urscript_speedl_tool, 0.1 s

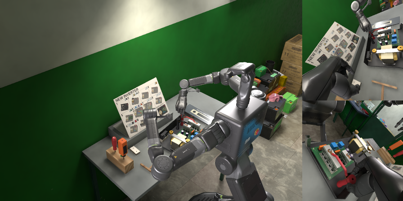R 225 1266 1621, 1 100 0, -23 1 -97, 10, tips 14 30 124, 15 66 125, 6 45 64, -10 42 57, -21 42 52. L 4 1103 1267, 0 100 0, 0 0 -100, 19, tips 15 -23 124, 15 -71 125, 6 -43 74, -10 -40 66, -22 -39 59. Base. Camera 1375, 0 57 82, 100 1 0

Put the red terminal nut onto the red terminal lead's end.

speedl(in_tool([0.000, 0.000, 0.000, 0.00, 0.04, 1.91]), a=5) # right
rq_move(255) # right
set_thumb([0.006, 0.010, -0.002]) # right
set_index([0.003, -0.028, -0.008]) # right
set_middle([0.000, 0.000, 0.000]) # right
set_ring([0.000, 0.000, 0.000]) # right
set_little([0.000, 0.000, 0.000]) # right
speedl(in_tool([0.000, 0.000, 0.000, 0.00, 0.00, 0.00]), a=5) # left
rq_move(205) # left
set_thumb([0.000, 0.000, 0.000]) # left
set_index([0.000, 0.000, 0.000]) # left
set_middle([0.000, 0.000, 0.000]) # left
set_ring([0.000, 0.000, 0.000]) # left
set_little([0.000, 0.000, 0.000]) # left
set_base([0.000, 0.000, 0.00])
